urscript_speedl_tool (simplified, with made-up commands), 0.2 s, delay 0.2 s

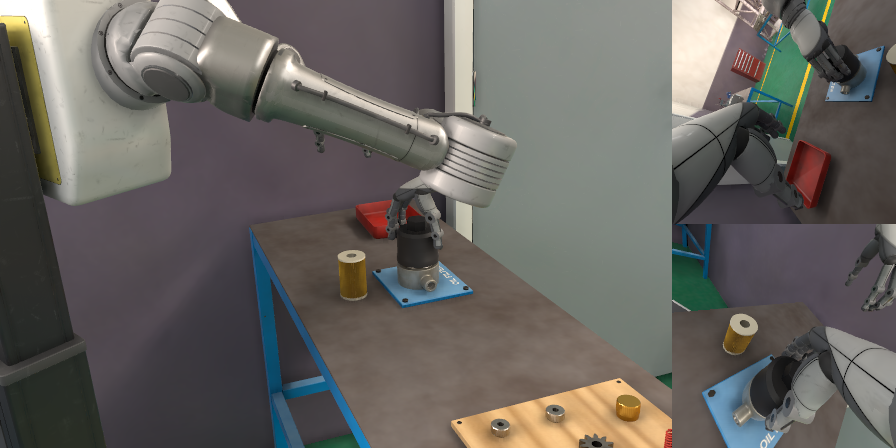R 122 519 1273, 0 100 -2, -69 2 72, 89, tips 10 -2 134, 25 104 135, 7 104 135, -11 104 132. L -8 392 1508, 10 93 37, -96 0 27, 94, tips 10 4 134, 25 -106 136, 6 -107 135, -11 -107 131. Base. Camera 624, -2 35 94, 100 6 0

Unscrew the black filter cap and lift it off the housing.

right: speedl(in_tool([0.000, 0.015, -0.001, 0.00, 0.02, 2.08]), a=5)
right: rq_move(35)
right: set_thumb([0.000, 0.000, 0.000])
right: set_index([0.000, 0.000, 0.000])
right: set_middle([0.000, 0.000, 0.000])
right: set_ring([0.000, 0.000, 0.000])
left: speedl(in_tool([0.000, 0.000, 0.000, 0.00, 0.00, 0.00]), a=5)
left: rq_move(23)
left: set_thumb([0.000, 0.000, 0.000])
left: set_index([0.000, 0.000, 0.000])
left: set_middle([0.000, 0.000, 0.000])
left: set_ring([0.000, 0.000, 0.000])
set_base([0.000, 0.000, 0.00])
